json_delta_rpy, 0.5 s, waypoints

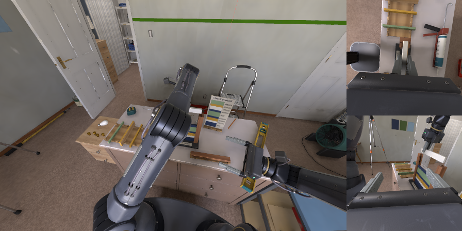R 338 -143 311, 29 95 -7, 94 -28 18, 110. L 572 130 314, 0 37 -93, 100 0 0, 11. Base. Camera 54 16 739, 72 15 -68, 20 -98 0

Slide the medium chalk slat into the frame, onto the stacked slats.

{"right": {"position": {"x": 0.1, "y": -0.1, "z": -0.1}, "rotation": {"roll": -0.1, "pitch": 0.0, "yaw": 0.0}}, "left": {"position": {"x": -0.4, "y": 0.5, "z": -53.8}, "rotation": {"roll": -0.4, "pitch": 0.0, "yaw": -0.5}, "grip": 0.00}}
